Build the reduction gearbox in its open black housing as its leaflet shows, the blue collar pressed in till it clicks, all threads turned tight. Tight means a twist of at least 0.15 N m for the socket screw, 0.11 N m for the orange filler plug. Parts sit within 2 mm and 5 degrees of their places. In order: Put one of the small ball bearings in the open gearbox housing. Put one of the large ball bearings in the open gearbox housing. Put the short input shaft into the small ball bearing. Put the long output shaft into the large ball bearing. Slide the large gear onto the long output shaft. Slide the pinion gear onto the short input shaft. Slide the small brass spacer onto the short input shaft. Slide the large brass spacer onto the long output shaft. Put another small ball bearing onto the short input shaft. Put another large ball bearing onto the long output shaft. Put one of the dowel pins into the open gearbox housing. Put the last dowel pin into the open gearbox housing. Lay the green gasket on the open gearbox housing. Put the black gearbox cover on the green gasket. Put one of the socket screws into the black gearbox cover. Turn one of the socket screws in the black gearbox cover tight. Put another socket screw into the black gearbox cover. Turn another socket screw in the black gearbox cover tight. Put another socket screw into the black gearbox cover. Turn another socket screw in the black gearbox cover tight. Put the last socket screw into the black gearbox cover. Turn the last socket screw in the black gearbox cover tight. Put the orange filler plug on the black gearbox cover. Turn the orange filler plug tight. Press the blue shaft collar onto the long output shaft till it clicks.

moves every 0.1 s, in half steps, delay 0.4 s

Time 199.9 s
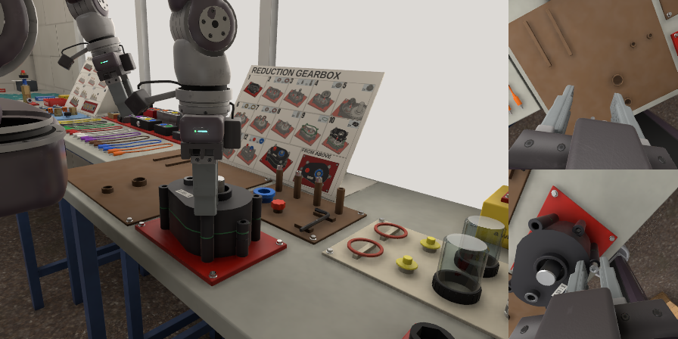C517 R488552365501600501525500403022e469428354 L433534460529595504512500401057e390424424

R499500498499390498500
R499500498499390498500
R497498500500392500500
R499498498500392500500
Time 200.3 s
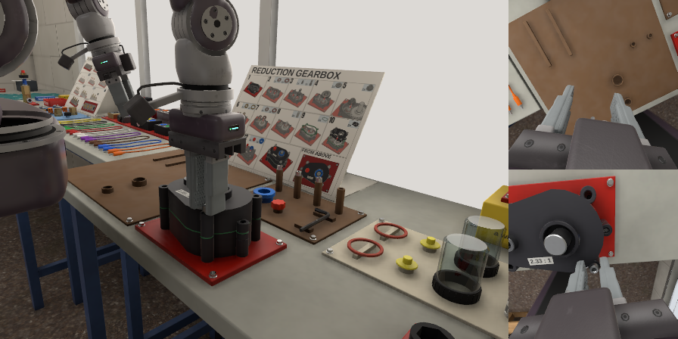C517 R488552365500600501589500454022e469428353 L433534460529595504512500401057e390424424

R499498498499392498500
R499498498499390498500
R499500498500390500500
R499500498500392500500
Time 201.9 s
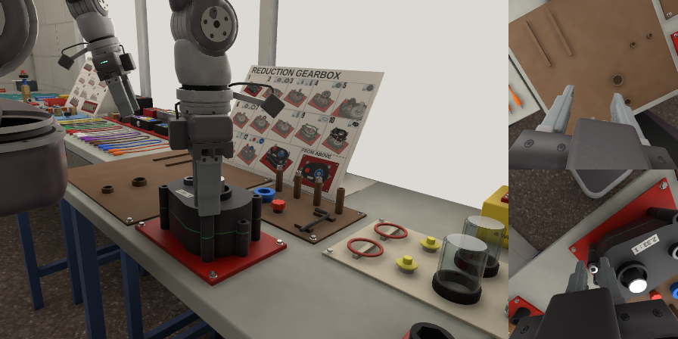C517 R488552365500600500482500598013e469428354 L433534460529595504512500401057e390424424

R498498501500610500500
R498498501503610500500
R498498501503610500500
R498498501500608500500
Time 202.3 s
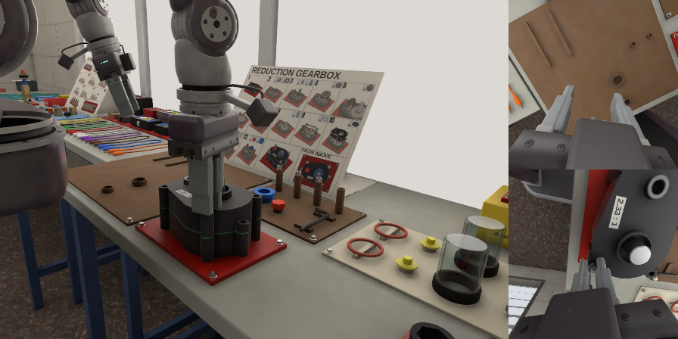C517 R488552365500600500560500580012e469428354 L433534460529595504512500401057e390424424

R498498501500610500500
R498498501503610500500
R498498501503608500500
R498498501501608502500
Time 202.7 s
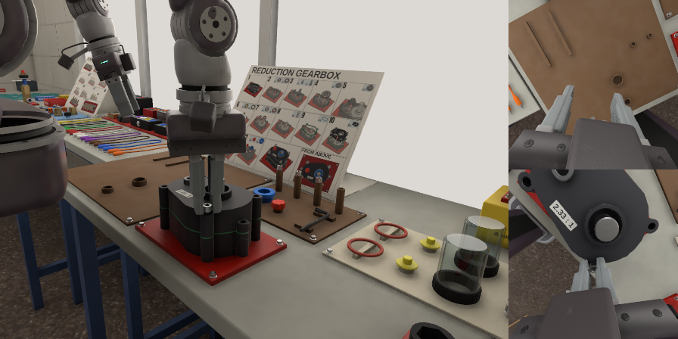C517 R488552365500600500600500509012e469428354 L433534460529595504512500401057e390424424

R498498501501608502500
R498498501501608502500
R498498501501608502500
R498498501502610499500
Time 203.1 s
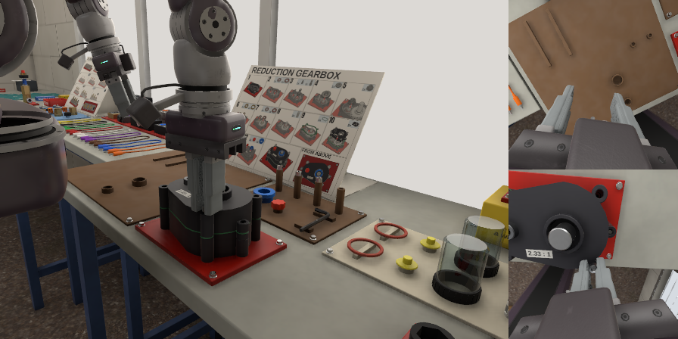C517 R488552365500600500573500432012e469428354 L433534460529595504512500401057e390424424

R498498501502610499500
R498496501503610500500
R498496501503608500500
R498496501501608502500
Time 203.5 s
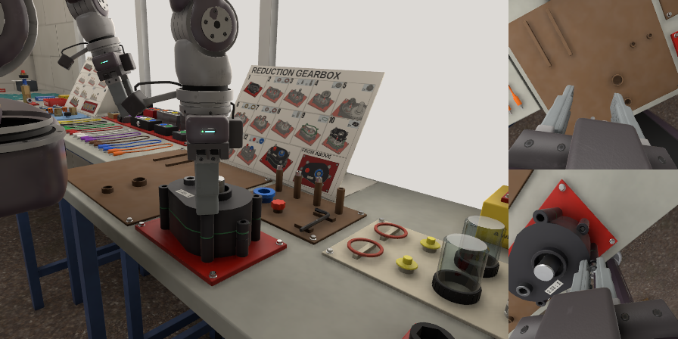C517 R488552365500600500499500400012e469428354 L433534460529595504512500401057e390424424

R498496501500610500500
R498496501502610499500
R498496501502608499500
R498496501502610499500
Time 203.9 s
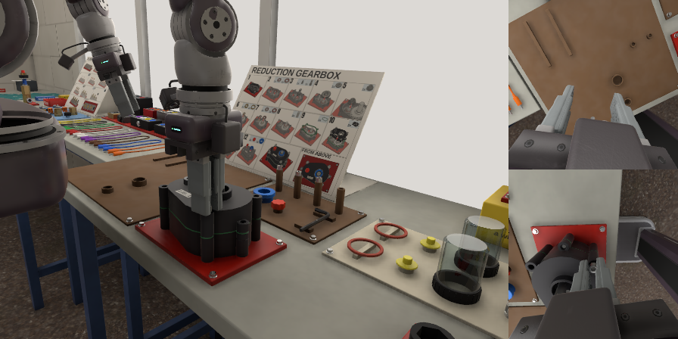C517 R488552365500600500425500434012e470428354 L433534459529595504512500401057e390424424

R498496501500610500500
R498496501501608502500
R498496501503600500500
R498496501502562499500
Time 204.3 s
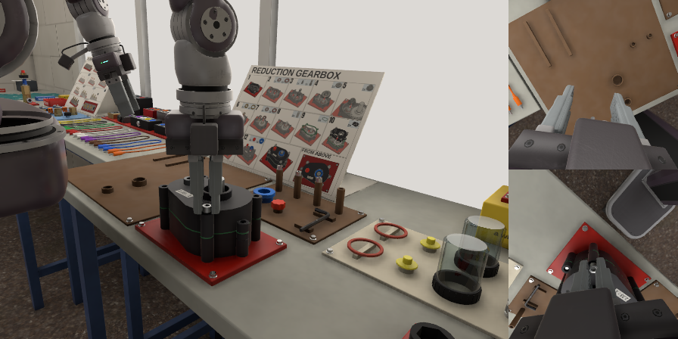C517 R488552365500600500401500512012e470428354 L433534459529595504512500401057e390424424

R498496501500522500500
hold
hold
R498496501499448498510
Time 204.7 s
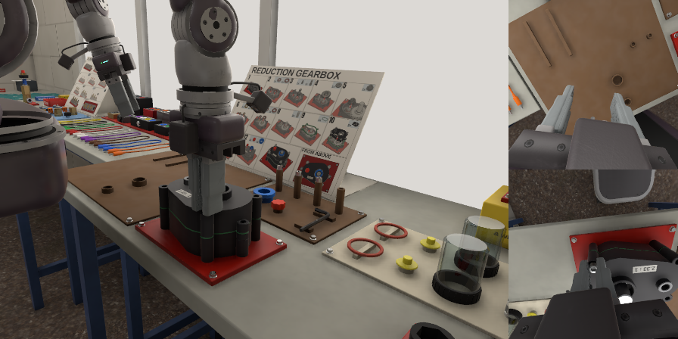C517 R488552365500600501431500572012e470428354 L433534459529595504512500401057e390424424

R498496501499398498509
R497496500500382500500
R499500498500382500500
R499500498500384500500
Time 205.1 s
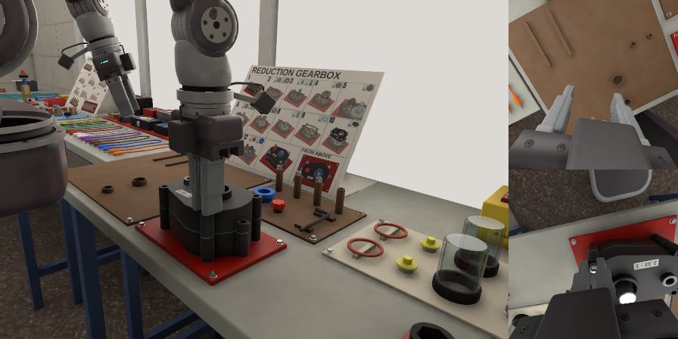C517 R488552365500600500422500562020e470428354 L433534459529595504512500401057e390424424

R499498498500382500500
R499498498499382498500
R499500498499384498500
R497500500498382501500
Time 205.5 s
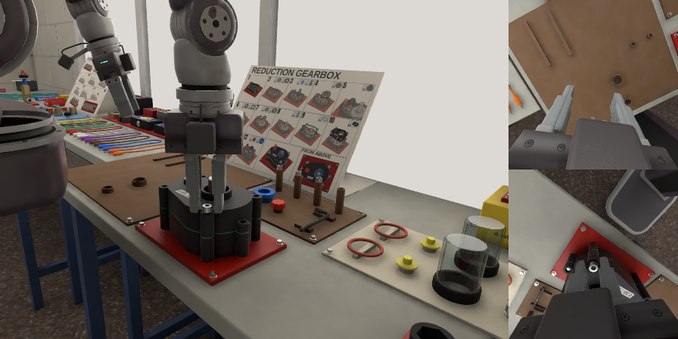C517 R488552365500600501402500478021e470428354 L433534460529595504512500401057e390424424

R499498498498382501500
R499498498500382500500
R499498498500384500500
R499498498499382498500
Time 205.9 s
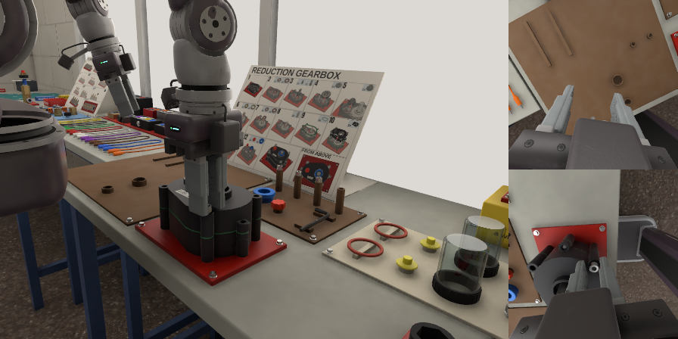C517 R488552365500600500456500410021e469428354 L433534460529595504512500401057e390424424

R500500500499384498500
R498500501500384500500
R499498498500384500500
R499498498499384498500
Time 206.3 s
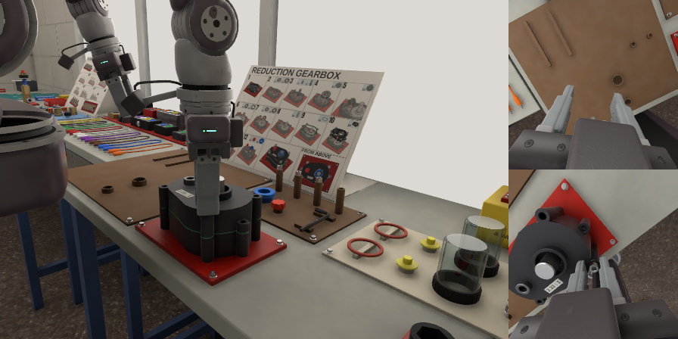C517 R488552365500600500544500410021e469428354 L433534460529595504512500401057e390424424

R499498498499384498500
R499498498500384500500
R499500498500384500500
R499500498499384498500
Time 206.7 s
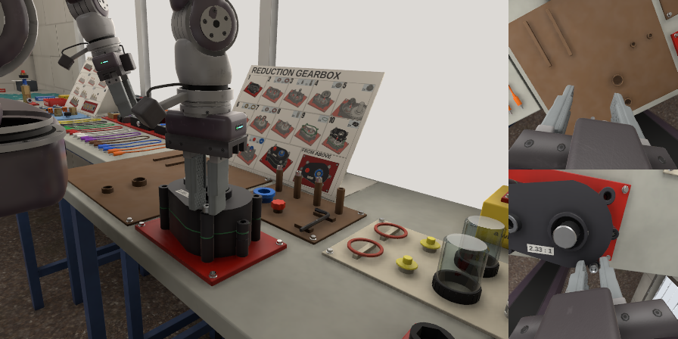C517 R488552365500600500598500478021e469428354 L433534460529595504512500401057e390424424

R499498498499382498500
R498498501499382498500
R498498501500382500500
R499498498500384500500
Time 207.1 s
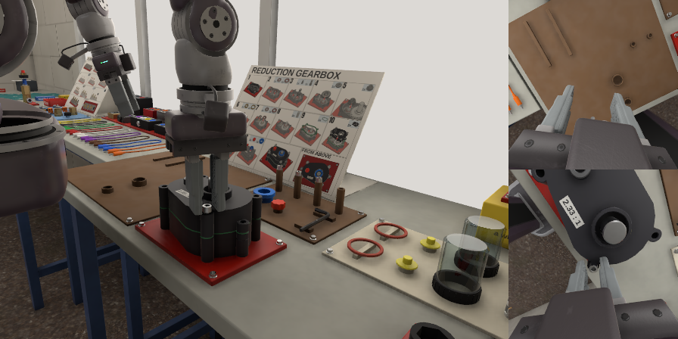C517 R488552365500600500579500561021e469428354 L433534460529595504512500401057e390424424

R500498497500392500500
R499500498500432500500
hold
hold
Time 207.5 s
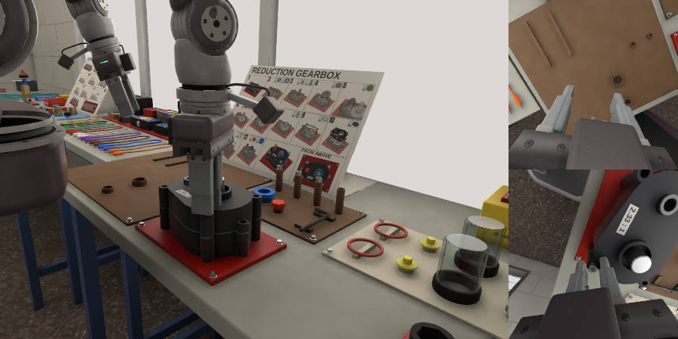C517 R488552365500600500501500600021e469428354 L433534460529595504512500401057e390424424

R500498500502500499500
hold
R499498498
R499498498500508500479
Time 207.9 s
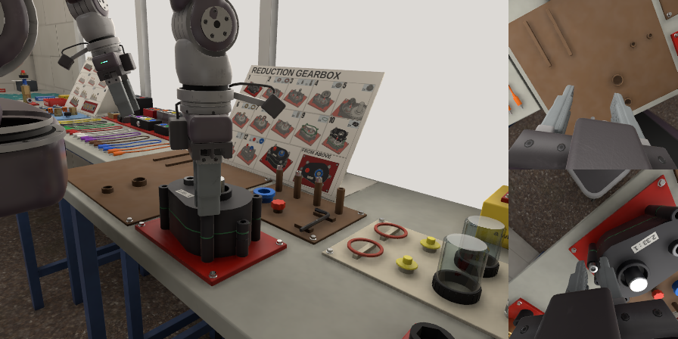C517 R488552365500600500471500596021e469428354 L433534460529595504512500401057e390424424

R499498498500546500500
R497500500500588500500
R498500501500608500500
R498500501501610502500
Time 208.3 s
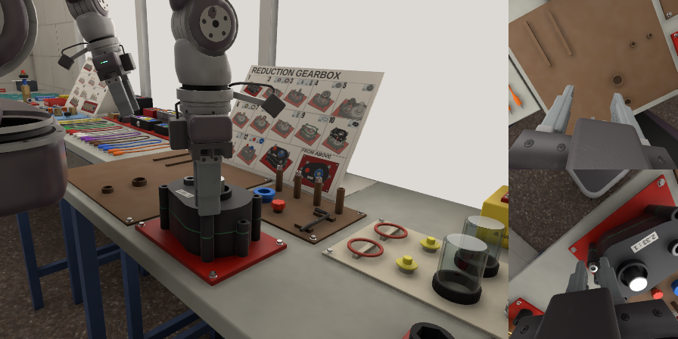C517 R488552365500600501473499596017e469428354 L433534460529595504512500401057e390424424

R498500501501610502500
R498498501500608500500e493502497 Le501500502
R498498501500610500500
R498498501501610502500
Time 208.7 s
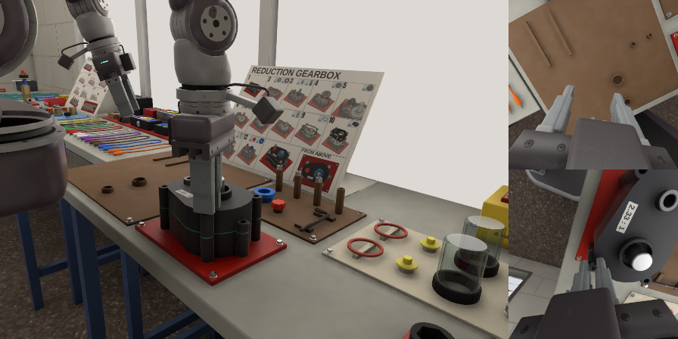C517 R488552365500600501546499589012e469428354 L433534459529595504512500401057e390424424

R498498501503610500500
R498498501503608500500
R498498501501610502500
R498498501501610502500
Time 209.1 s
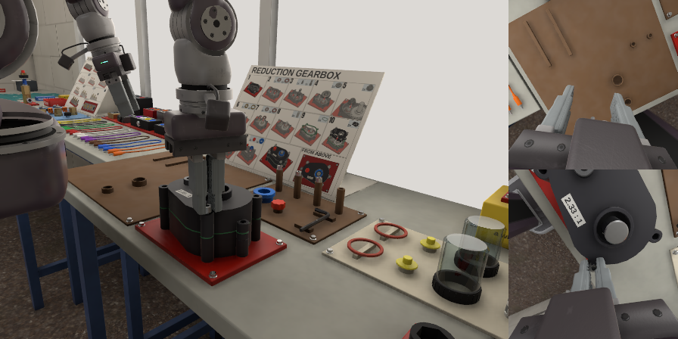C517 R488552365500600500597500525012e468428353 L433534459529595504512500401057e390424424

R498498501501608502500
R500498503501610502500
R500498503500610500500
R500498503502610499500
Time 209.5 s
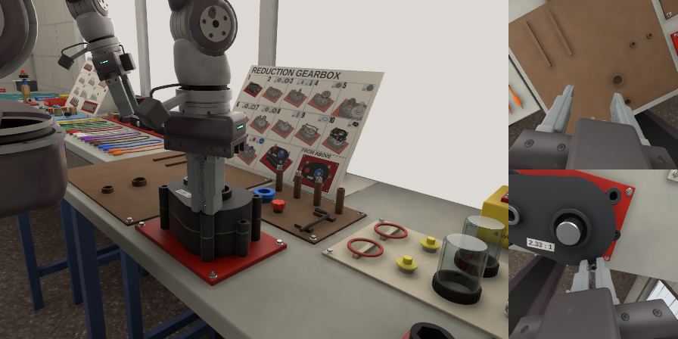C517 R488552365500600500584500445012e469428354 L433534460529595504512500401057e390424424

R500498500502610499500
R500498500503610500500
R500498500503608500500
R500498500502608499500
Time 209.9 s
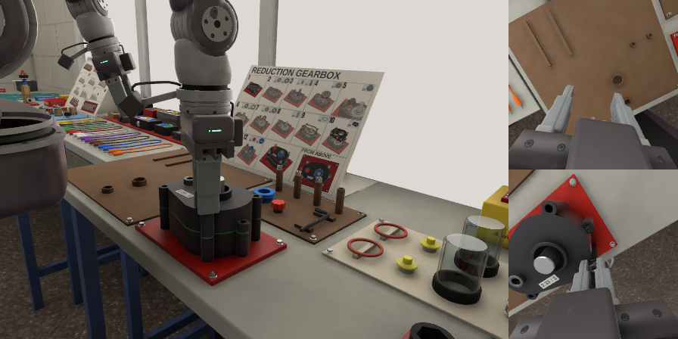C517 R488552365500600500516500401012e469428354 L433534459529595504512500401057e390424424

R500498500500610500500
R500498500500610500500
R500498500502608499500
R500498500502608499500
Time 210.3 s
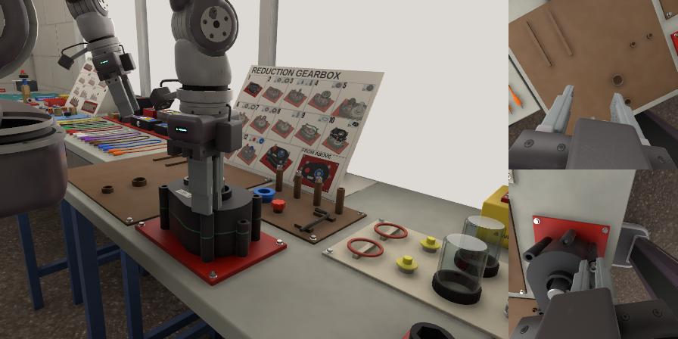C517 R488552365500600500437500422012e469428354 L433534460529595504512500401057e390424424

R500498500500608500500
R500498500500608500500
R498498501502610499500
R498498501502602499500
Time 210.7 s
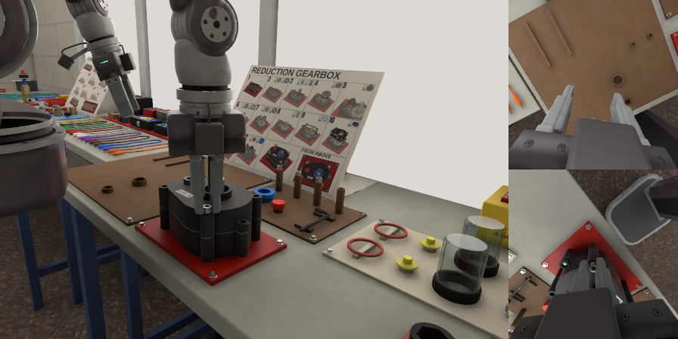C517 R488552365500600500400500495012e469428354 L433534460529595504512500401057e390424424

R497498500500562500500
R497498500500520500500
hold
hold
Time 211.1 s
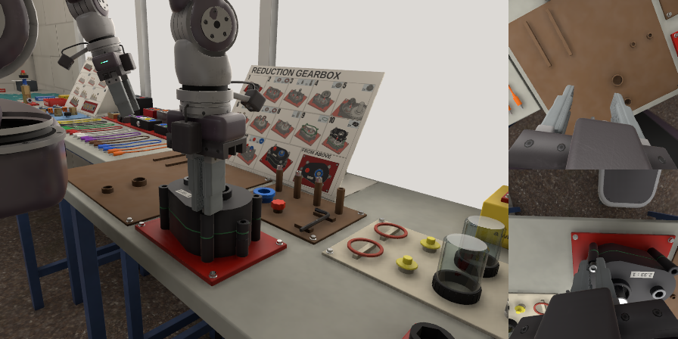C517 R488552365500600500428500569012e469428354 L433534459529595504512500401057e390424424

R498498501500454500510
R498498501500406500500
R497498500500390500500
R499498498500390500500
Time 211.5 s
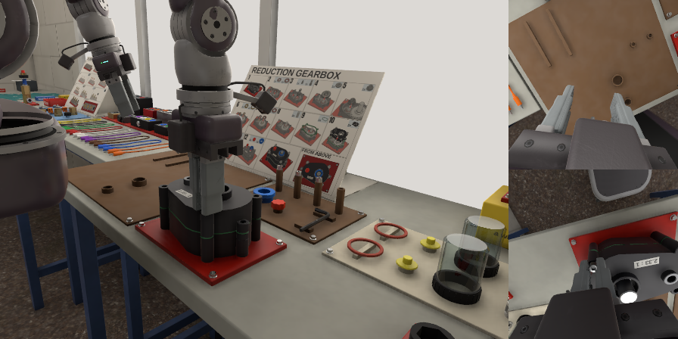C517 R488552365500600500435500576012e469428354 L433534460529595504512500401057e390424424

R499498498500390500500
R499498498500390500500
R499498498499390498500
R499500498499390498500
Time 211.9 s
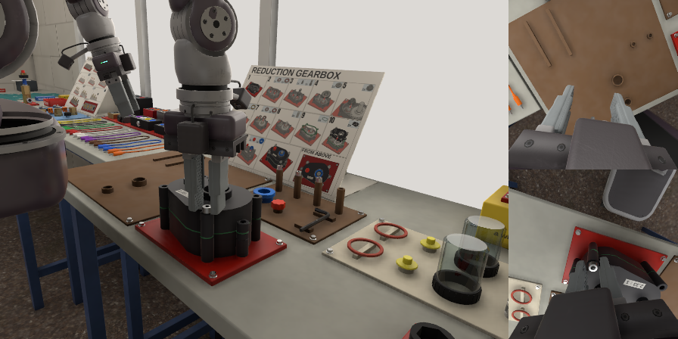C517 R488552365500600500400500509022e469428354 L433534460529595504512500401057e390424424

R497500500500390500500
R499498498500390500500
R499498498500390500500
R500500500499390498500
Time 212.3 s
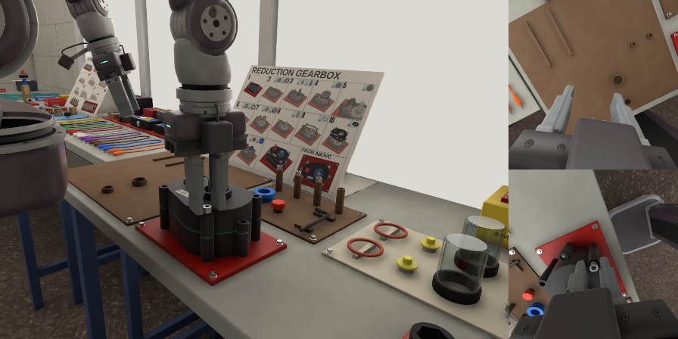C517 R488552365501600500427501432022e469428354 L433534460529595504512500401057e390424424

R500498500499390498500
R499498498497392500500
R499498498498390501500
R497500500500390500500
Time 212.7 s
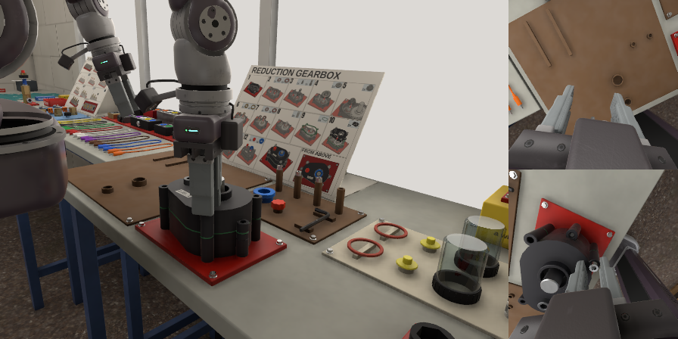C517 R488552365501600501503501400022e469428354 L433534460529595504512500401057e390424424

R499500498500392500500
R499498498499390498500
R500498500499390498500
R500498500500390500500
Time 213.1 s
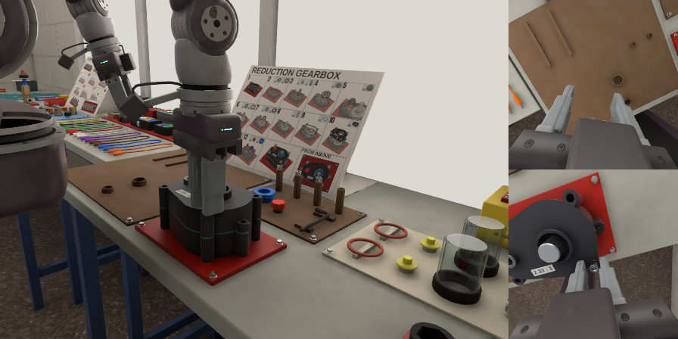C517 R488552365500600501576500436022e469428354 L433534460529595504512500401057e390424424

R499498498500390500500
R499498498499390498500
R497500500499390498500
R497500500500390500500
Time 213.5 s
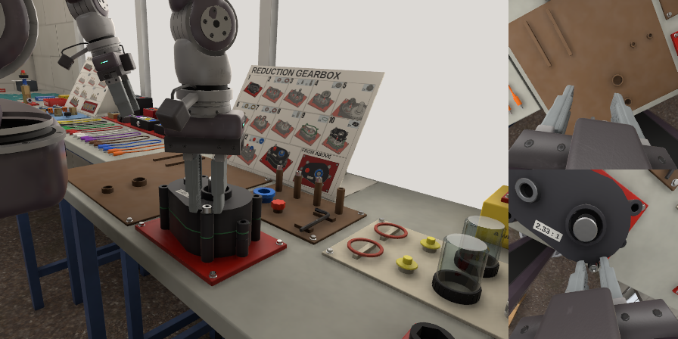C517 R488552365500600500599500514022e469428354 L433534460529595504512500401057e390424424

R499498498500390500500
R502498499499390498500
R499498498499390498500
R497498500500398500500
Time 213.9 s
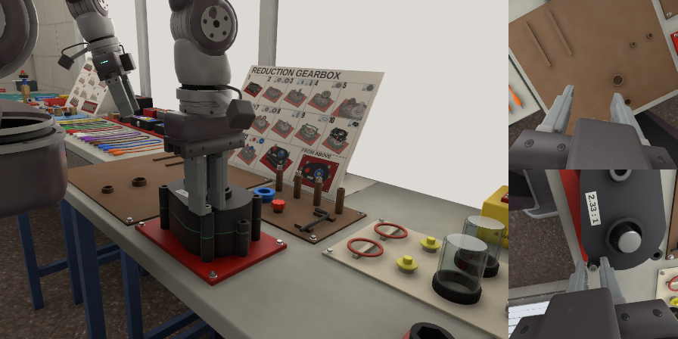C517 R488552365500600500555500583022e469428354 L433534460529595504512500401057e390424424

R500500500500438500500
R499500498500480500500
hold
hold
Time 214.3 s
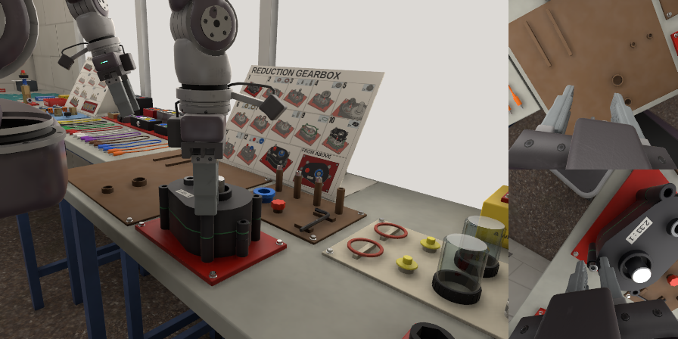C517 R488552365500600500476500597022e469428354 L433534460529595504512500401057e390424424

R500498500502546499479
R500498500502594499500
R499500498501608502500
R499500498501608502500
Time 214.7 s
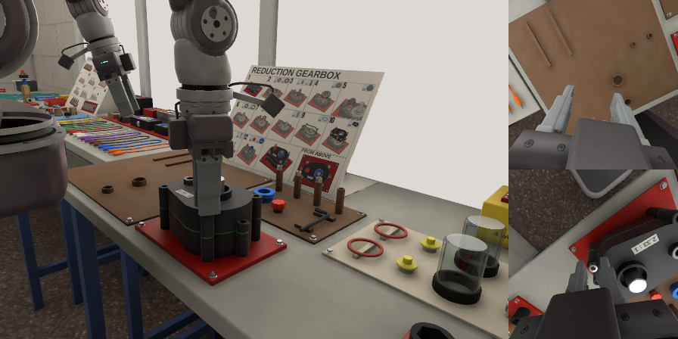C517 R488552365500600500468500595022e469428354 L433534460529595504512500401057e390424424

R499498498500608500500
R497498500500610500500
R498498501500608500500
R498498501501608502500
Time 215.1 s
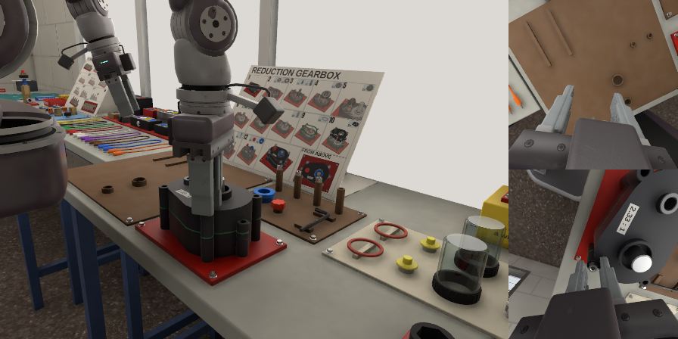C517 R488552365500600501542499591017e469428354 L433534460529595504512500401057e390424424

R498498501501608502500
R498498501500610500500
R500498500500608500500
R498498501503608500500
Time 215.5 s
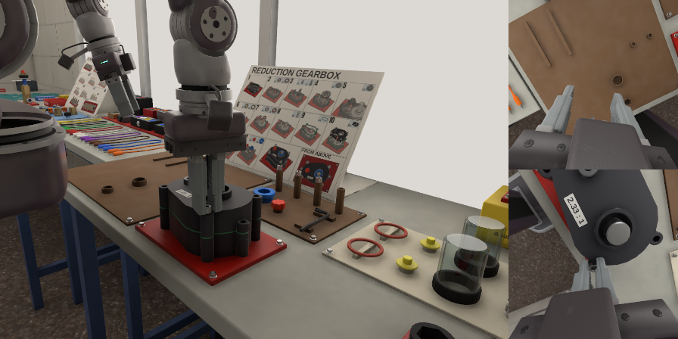C517 R488552365500600500596500529012e469428354 L433534459529595504512500401057e390424424

R498498501503610500500
R498498501501610502500
R498498501500608500500
R498498501500610500500
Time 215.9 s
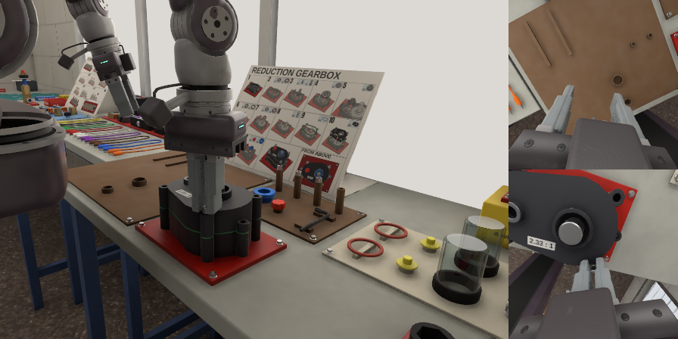C517 R488552365500600500586500449011e469428354 L433534460529595504512500401057e390424424

R498498501503608500500
R498498501503610500500
R498498501500496500500
hold
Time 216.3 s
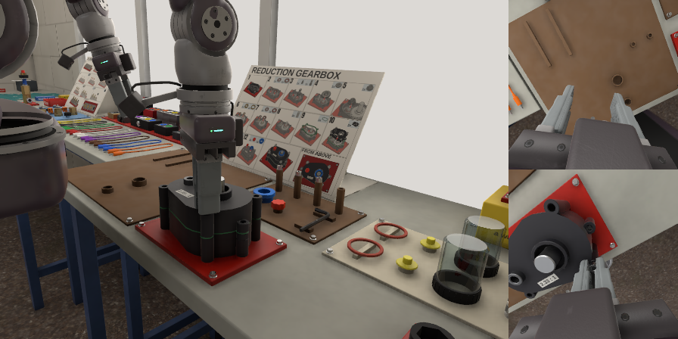C517 R488552365500600500520500402011e469428354 L433534459529595504512500401057e390424424

hold
hold
hold
R500498500500542500500
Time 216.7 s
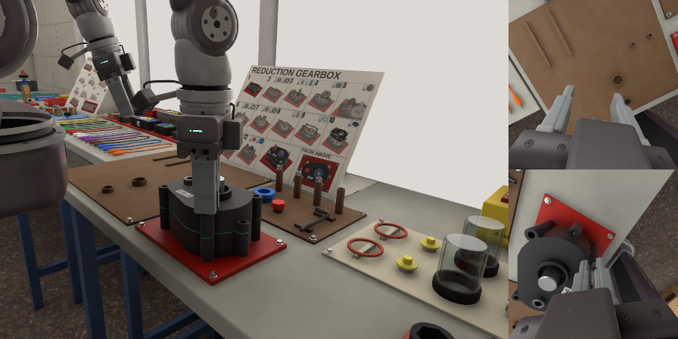C517 R488552365500600500499500400011e469428354 L433534459529595504512500401057e390424424

R500498500500586500500
R498498501502602499500
R498498501502604499500
R500498500502606499500
R500498500500606500500
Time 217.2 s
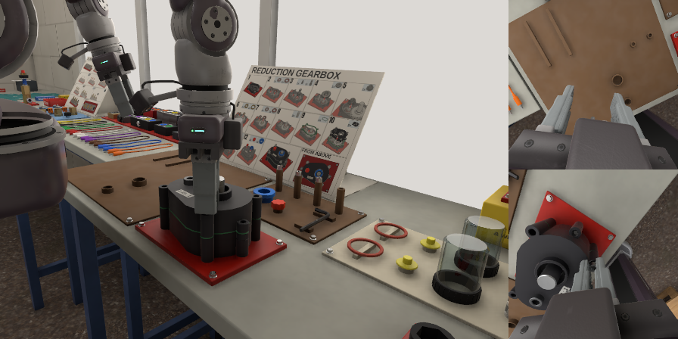C517 R488552365500600500477500403011e469428354 L433534460529595504512500401057e390424424

R498498501500604500500
R500498500502602499500
R499498498502602499500
R499498498502604499500
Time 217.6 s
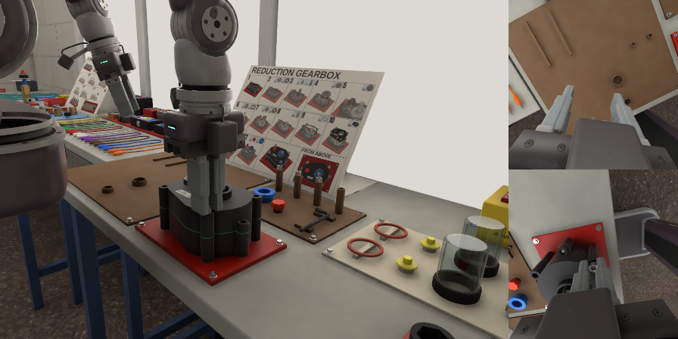C517 R488552365500600500415500448012e469428354 L433534460529595504512500401057e390424424

R499498498500606500500
R499500498500598500500
R499500498500562500500
hold
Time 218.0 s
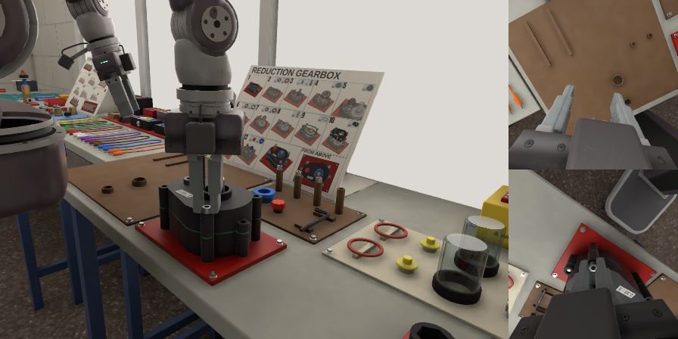C517 R488552365500600500403500522012e469428354 L433534460529595504512500401057e390424424

hold
hold
hold
R499498498500500500510
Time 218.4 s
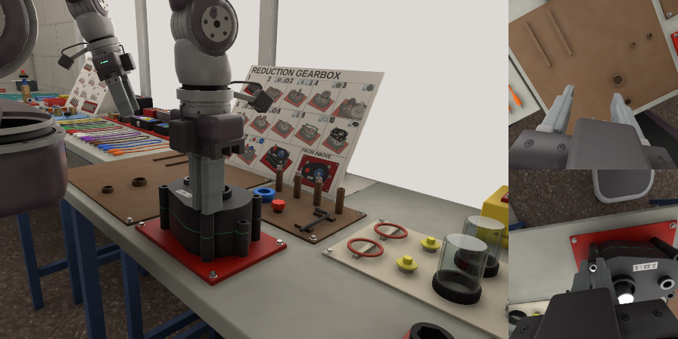C517 R488552365500600500431500572011e469428354 L433534460529595504512500401057e390424424

hold
hold
hold
R498500501
hold
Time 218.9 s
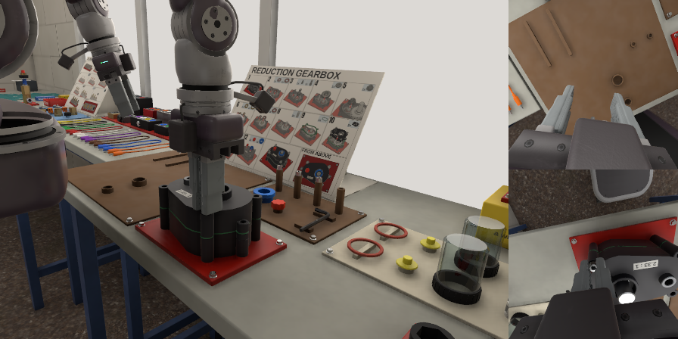C517 R488552365500600500431500572021e469428353 L433534460529595504512500401057e390424424

hold
R499498498
hold
R499496498500498500500
R499484498500492500500
R500470500500482500500
R509458509500462500500
